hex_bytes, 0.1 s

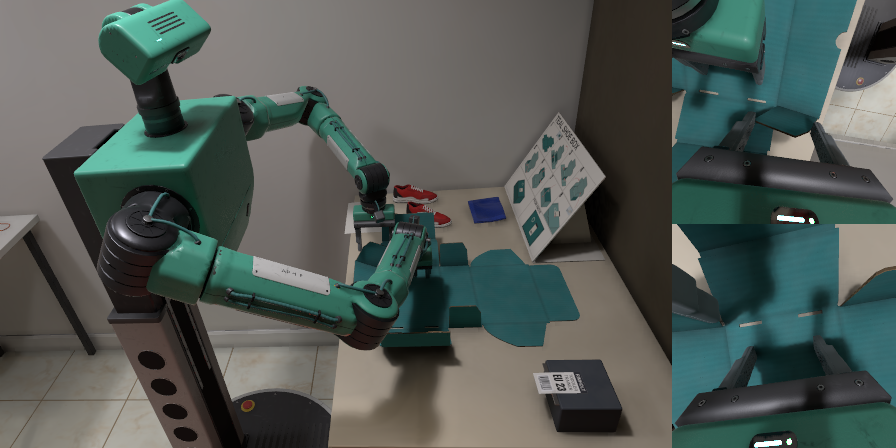R 99 922 1106, 3 91 42, 100 0 -8, 79. L 10 854 1163, -3 100 -6, -100 -3 7, 78. Base. Camera 940, -7 55 83, 99 12 0

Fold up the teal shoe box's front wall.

80080080080080080046D7FF7A17CD80080080056A800800800
